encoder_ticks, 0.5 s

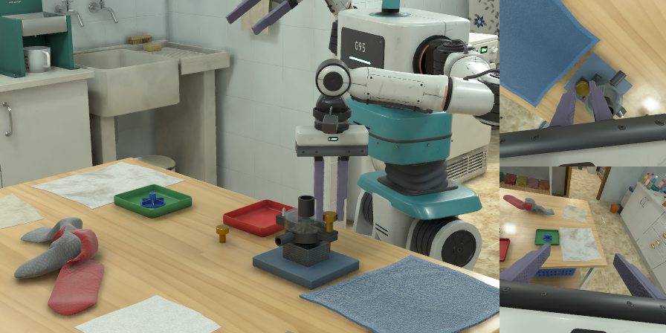R joints 99 124 -37 144 -64 74 19, 300 -361 394, 84 7 -54, 14 -98 10, 128. L joints 85 72 -77 99 -90 98 96, 438 412 132, 0 0 -100, 93 -36 0, 27. Torso joints 392. Base. Camera 1131 1721 668, -36 -89 -29, -93 38 -1
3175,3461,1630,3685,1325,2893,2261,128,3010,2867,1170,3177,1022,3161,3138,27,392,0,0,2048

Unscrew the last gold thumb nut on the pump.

3175,3460,1631,3685,1326,2894,2261,128,3008,2867,1176,3179,1019,3166,3699,19,391,0,0,2048
